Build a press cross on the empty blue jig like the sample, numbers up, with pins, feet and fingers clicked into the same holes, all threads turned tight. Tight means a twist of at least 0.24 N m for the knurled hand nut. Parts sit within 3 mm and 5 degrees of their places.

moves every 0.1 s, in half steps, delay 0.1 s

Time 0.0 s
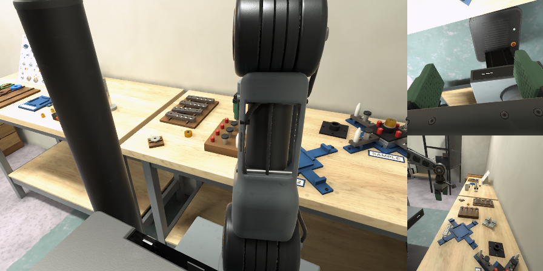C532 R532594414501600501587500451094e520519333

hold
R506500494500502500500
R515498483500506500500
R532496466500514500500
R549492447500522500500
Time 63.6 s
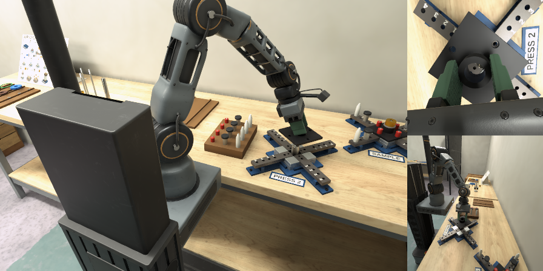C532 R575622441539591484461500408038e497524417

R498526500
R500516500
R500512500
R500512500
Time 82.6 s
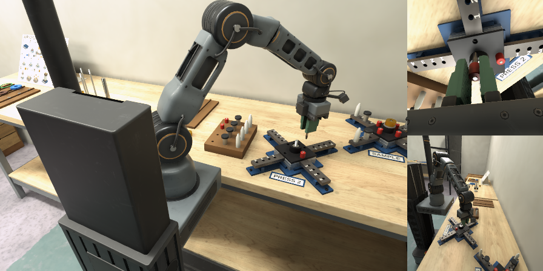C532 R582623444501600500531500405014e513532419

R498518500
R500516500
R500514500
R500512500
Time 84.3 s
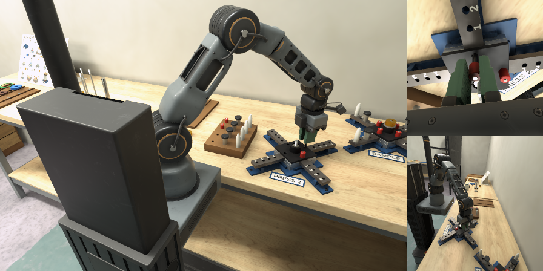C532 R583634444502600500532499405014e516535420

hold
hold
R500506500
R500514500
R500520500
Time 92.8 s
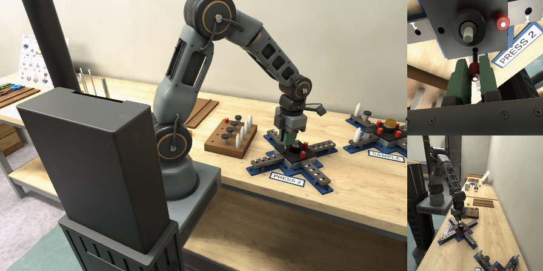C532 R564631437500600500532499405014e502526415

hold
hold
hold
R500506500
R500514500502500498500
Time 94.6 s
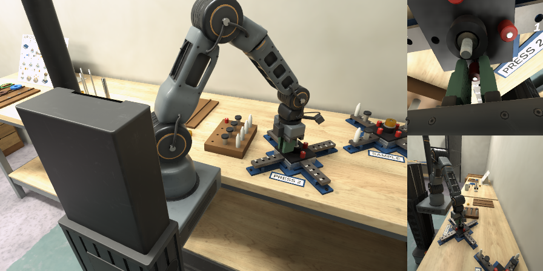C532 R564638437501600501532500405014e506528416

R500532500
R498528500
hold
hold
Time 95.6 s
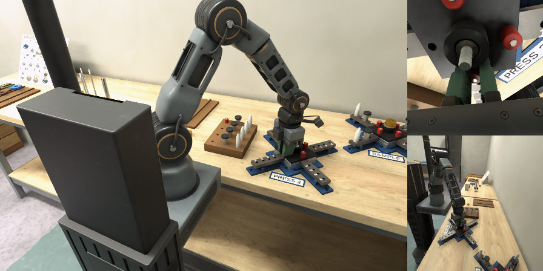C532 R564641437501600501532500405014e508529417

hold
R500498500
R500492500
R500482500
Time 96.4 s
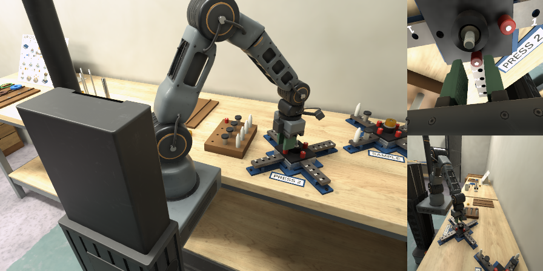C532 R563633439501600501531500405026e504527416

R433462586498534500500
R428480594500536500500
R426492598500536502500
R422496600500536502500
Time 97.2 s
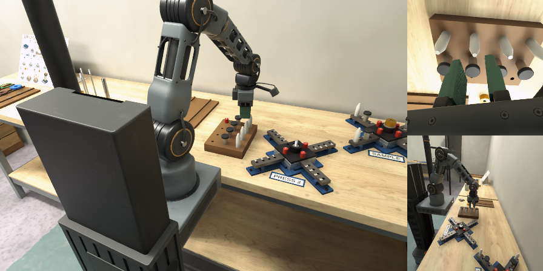C532 R532625479501600500480500402027e489524425

R435518586502532502500
R448526569502526500500
R467530544502518500500
R485528523502512502500
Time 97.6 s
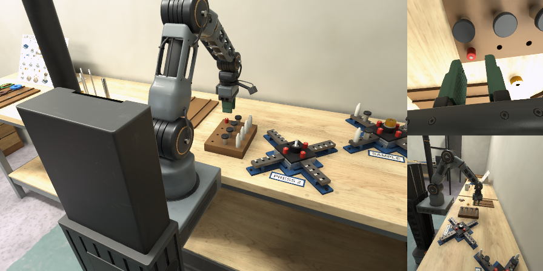C532 R519629496501600500460500408027e488527435

R496516508
R498506502500502500500
hold
hold
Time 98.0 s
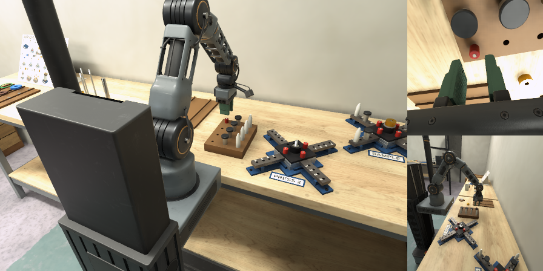C532 R518632498500600500456500410027e488529438

R502512500
R502524500
R502538500
R502544500
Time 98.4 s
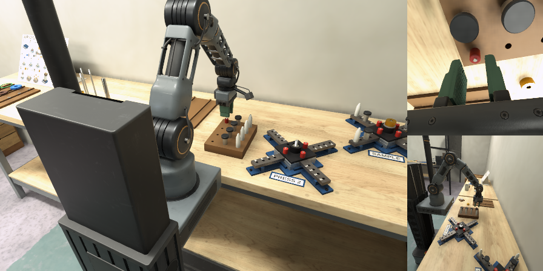C532 R518634498500600500456500410027e489530439

R502538500
R500524500500500500481
R500512500
R500506500
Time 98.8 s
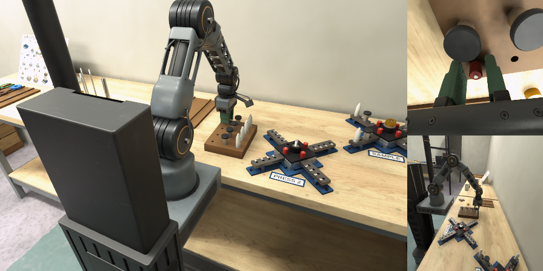C532 R518642498500600500456500410027e491532443

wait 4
R500500500500500500494
hold
hold
R500490500
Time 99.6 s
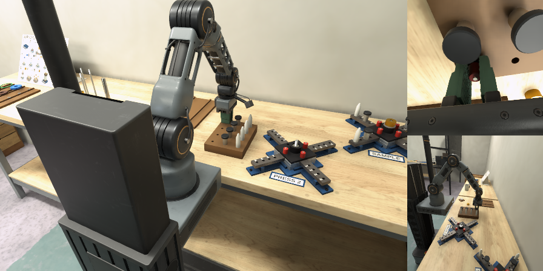C532 R518643498500600500456500410014e491533444

R500476500
R500456500
R500438500
R500422500
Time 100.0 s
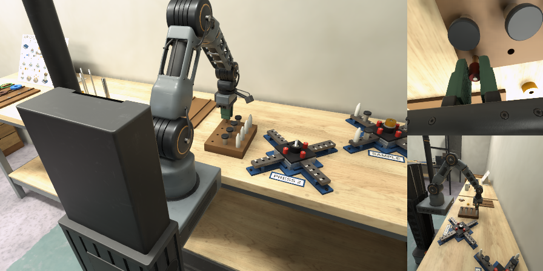C532 R518636498500600500456500410014e490531441

R504414496500502500500
R530426474500514500500
R557446447500528500500
R576472430500534502500
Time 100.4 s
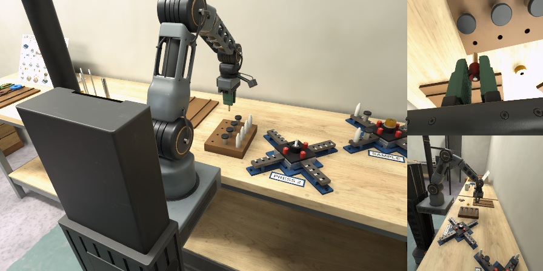C532 R521621496501600500452501412014e486525432

R585492425500534500500
R587504421498534500500
R587508421498536500500
R587510421498536500500
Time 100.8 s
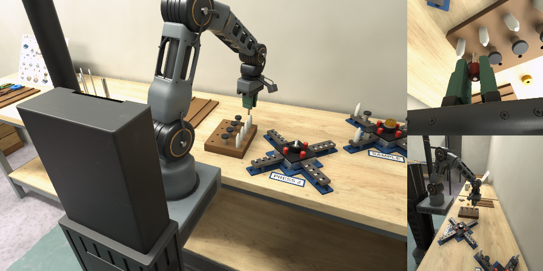C532 R541618477499600500429500430014e490524425

R587514423498534498500
R587518423498534498500
R585522425500534498500
R576528432500530500500
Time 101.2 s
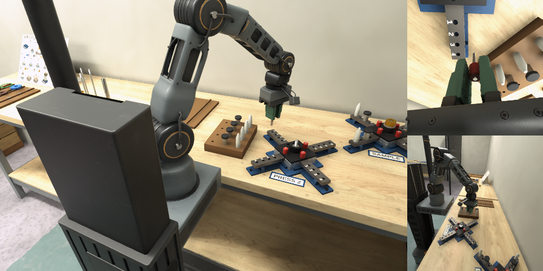C532 R559620460500600500413500450014e497525421

R561534446498526500500
R538534468498520498500
R519530485500512498500
R506524494
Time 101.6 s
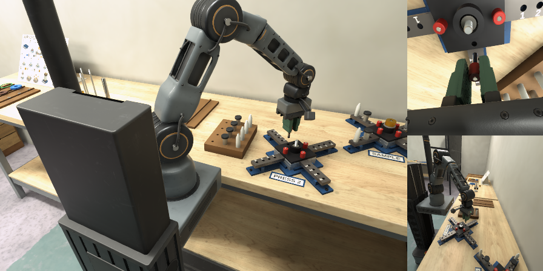C532 R570627450500600500406500467014e506529420

R502518498
R500512500
R500508500
hold
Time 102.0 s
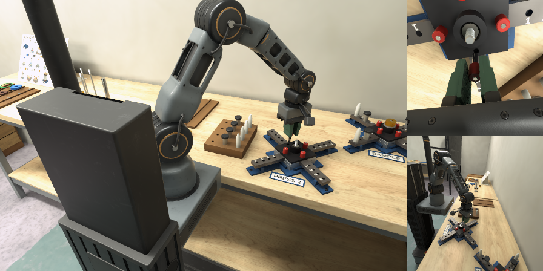C532 R570631450500600500405500467014e508530421

R500502500
hold
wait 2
R498504502498502500500
R498508504
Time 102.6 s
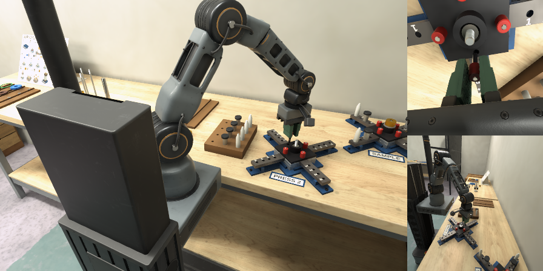C532 R570631450500600500405500467014e508530421

R498510502
R500512500
R500512500
R500510500
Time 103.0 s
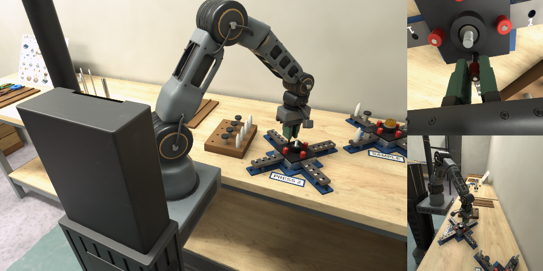C532 R570634450500600499405500468014e509531422

R500506500
hold
hold
hold
R500506500
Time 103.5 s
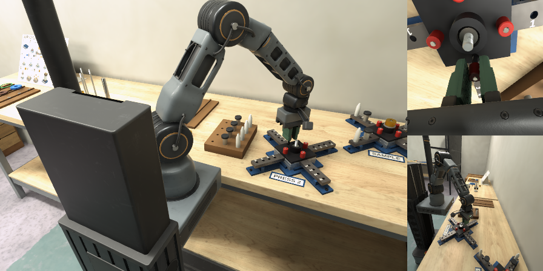C532 R570635450500600499405500468014e510531422

R500514500
R500518500
R500520500
R500524500
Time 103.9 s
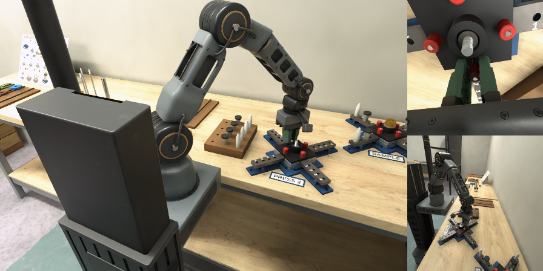C532 R570637450500600499405500468014e511532422

R500524500
R500526500
R500524500
R500518502
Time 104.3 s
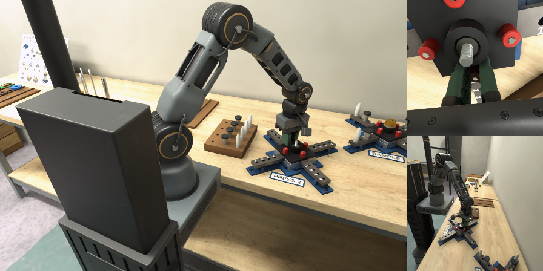C532 R570640450500600499405500468014e513533423

hold
hold
R500508500
R500502500500500500510
R500500500
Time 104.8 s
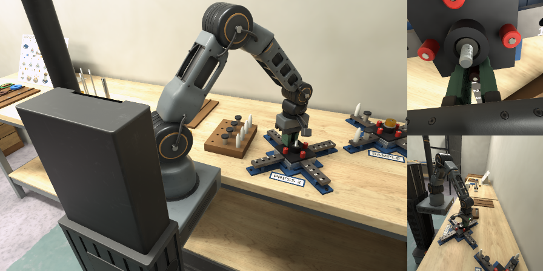C532 R570640450500600499405500468014e513534423

hold
hold
hold
hold
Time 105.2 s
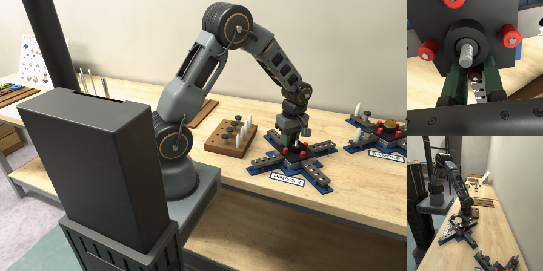C532 R570641450500600499405500468023e512533423

R500498500
R500492500
R500482500
R500470500
R494458504500500500513
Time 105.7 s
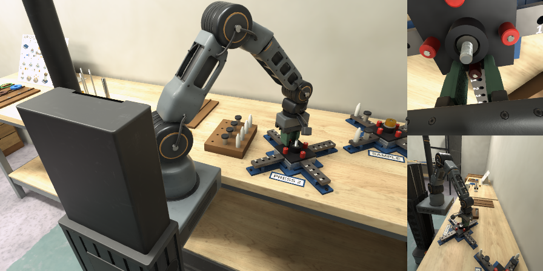C532 R570639450500600499405500468024e512533423

R459448516500502500500
R418444531500504500500
R389458540498506500500
R379478545500506502500
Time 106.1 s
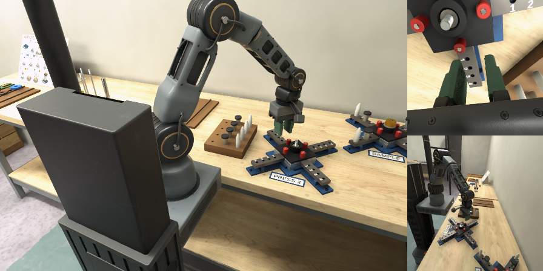C532 R561628454501600500405501470031e501527421

R375494547500506502500
R375500545500506502500
R385504541500506502500
R404506536
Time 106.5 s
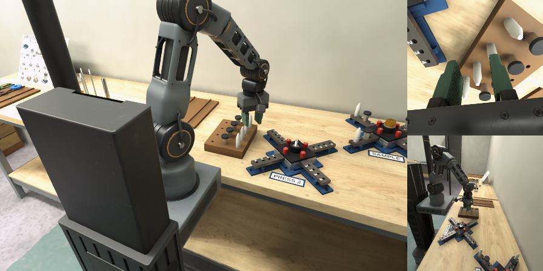C532 R535625464500600499404500474037e487522418

R432510526500502500500
R459514514500502500500
R482510507
hold
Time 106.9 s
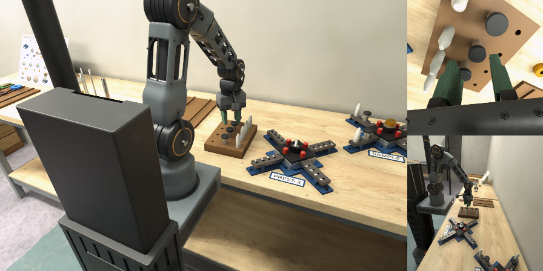C532 R519627470501600499403501476037e482521418

hold
hold
R502514498
R504530498
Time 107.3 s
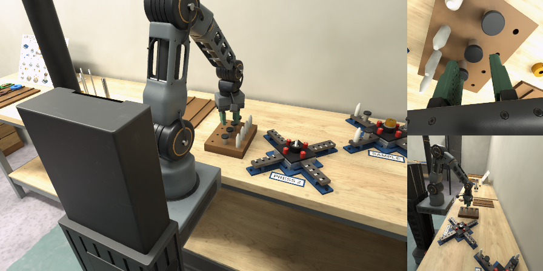C532 R519627470500600499403500476037e482521419

R504546500502500502500
R502554500
R500544500
R500528500500500498481
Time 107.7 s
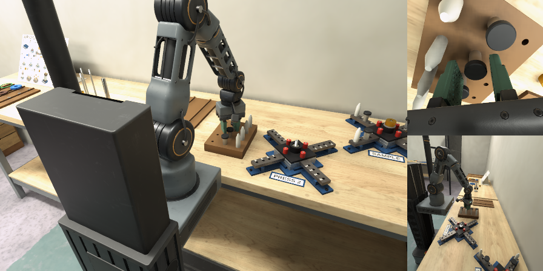C532 R519638470499600500403499476037e486523424

R500514500
R500506500500500500500
R500502500
hold
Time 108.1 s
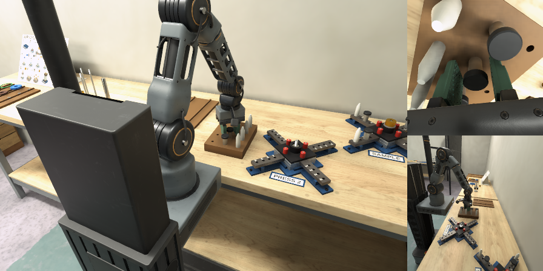C532 R519640470500600500403500476035e488524427

hold
hold
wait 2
R500486500
R500468500
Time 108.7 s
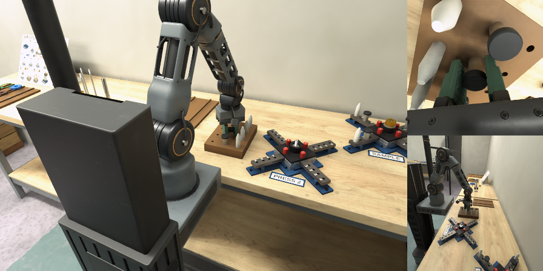C532 R519640470500600500403500476027e488524427

R500442500
R504422496
R530422474
R559438449
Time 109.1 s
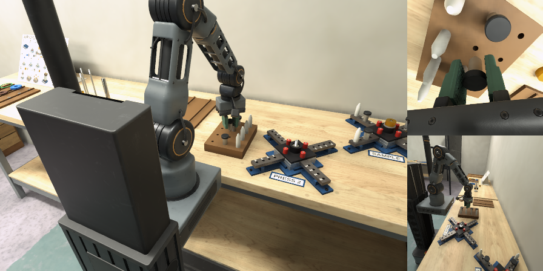C532 R520629470500600500403500476027e483521419

R584466433
R593492423
R597506420
R599510418
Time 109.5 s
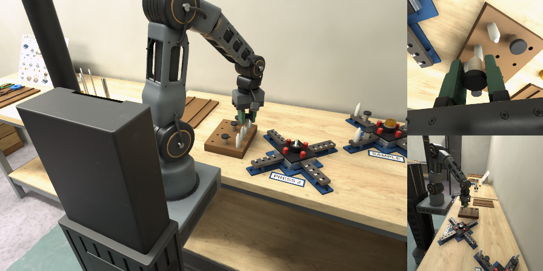C532 R536620456499600500403499476027e482520413

R599510420
R597510420
R599512418500500500500
R599514420
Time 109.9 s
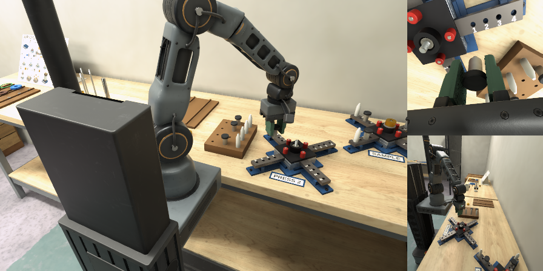C532 R556622439499600500403499476027e493522412

R595520423
R586528429
R563538446
R540542464
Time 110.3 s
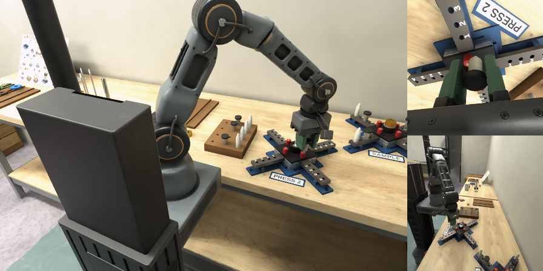C532 R576626422499600500403499476027e507528410

R521532483
R506520496
R500514500
R500514500
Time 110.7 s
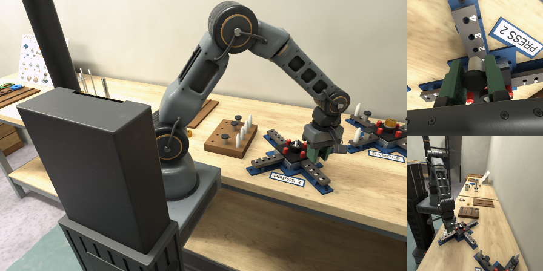C532 R582632417499600500403499476027e514532409

R500512500
R500508500
R500504500
R500502500
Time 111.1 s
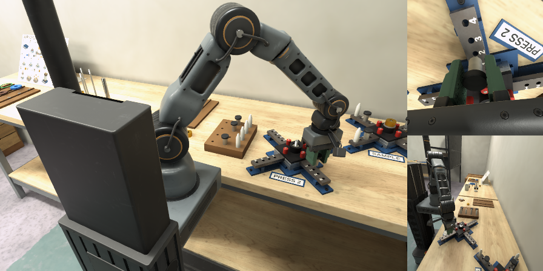C532 R582635417499600500403499476027e515532409

hold
hold
hold
R500508500
R500514500498500500500
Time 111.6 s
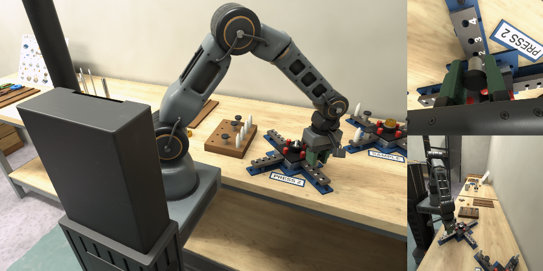C532 R582636417499600500403499476027e515533409

R500516500
R500514500
R498508500
hold
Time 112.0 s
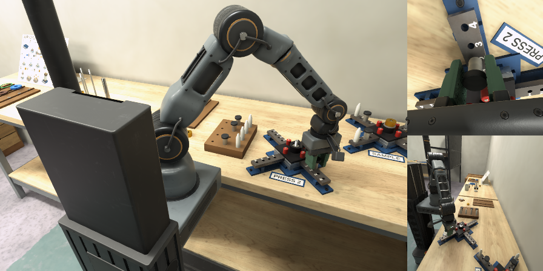C532 R582639417499600499403499476027e517534409

hold
hold
R500506500
R500512500
R500516500
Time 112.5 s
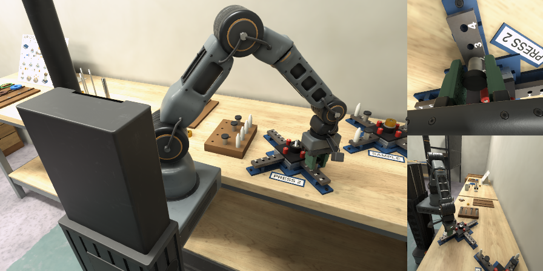C532 R581640417499600499403499476027e517534409

R500522500
R500528500
R500530502
hold
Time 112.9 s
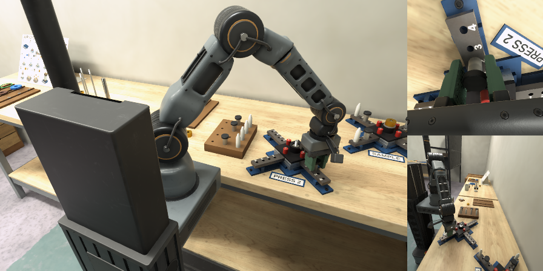C532 R581640417500600499403500476027e518534409

R500528502
hold
hold
R500514500
R500502500500500502510
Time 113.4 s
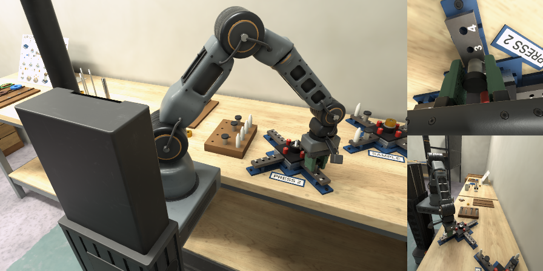C532 R581641417500600499403500476026e518535409

R500500502500500502509
hold
hold
R500498500
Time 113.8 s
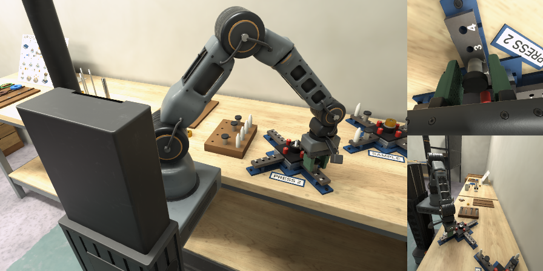C532 R581641417500600499403499476036e518535410

R500490498
R500478500
R500460500
R494446504
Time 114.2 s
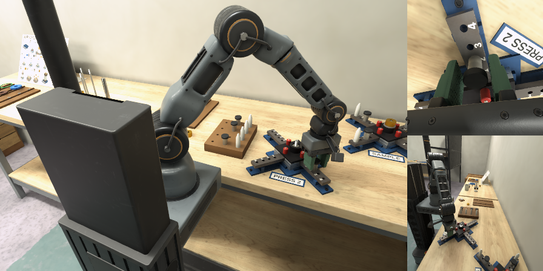C532 R581639417499600499403499476035e517534409

R463440522500500500503
R427446544
R404464558
R394482562
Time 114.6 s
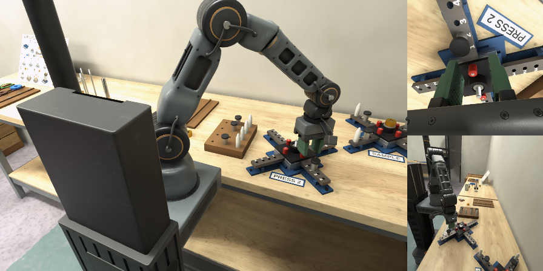C532 R574627422500600499403499476035e506527410

R390494564
R390500566
R390502566
R390502566
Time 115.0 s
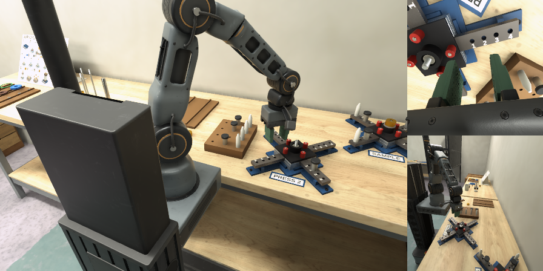C532 R551624436500600499403500476038e489521411

R390504566502500500500
R392506564
R404506556
R419508547
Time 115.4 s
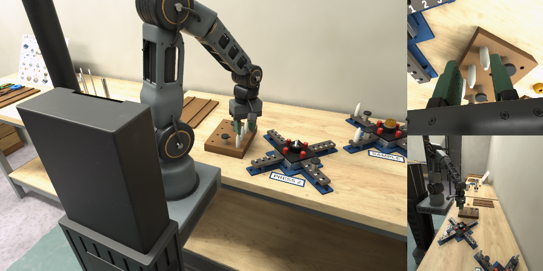C532 R527625450500600499403500476038e478519409

R444512535
R467514520
R485510511
R496504504500500500500
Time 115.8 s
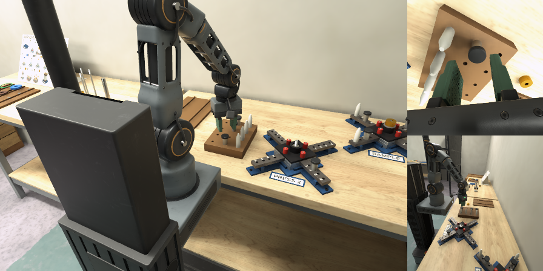C532 R514627458500600500403500476038e475519409

hold
hold
R502514500
R502530500
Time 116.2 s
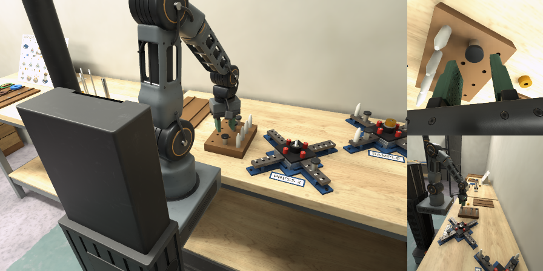C532 R514627459500600500403500476038e476519410

R502546500
R500554500
R500544500
R500528500500500500480
